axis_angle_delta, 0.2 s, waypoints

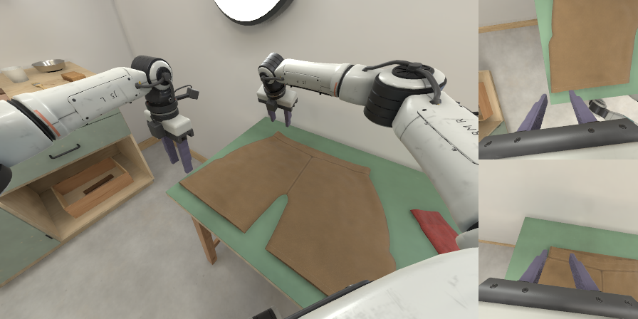R 681 -404 108, 27 -42 -87, -84 -54 0, 56. L 567 10 103, -1 0 -100, -84 -54 0, 56. Base. Head -20 43. Camera 148 -28 475, 69 -25 -68, -34 -94 0

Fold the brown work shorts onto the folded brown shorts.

right position: 0.9 -0.8 -3.6; rotation: -0.03 -0.94 0.35 0.3; gripper: 5.6
left position: 0.6 -1.0 -4.0; rotation: -0.28 -0.96 0.08 0.4
base: 0.0 0.0 0.0
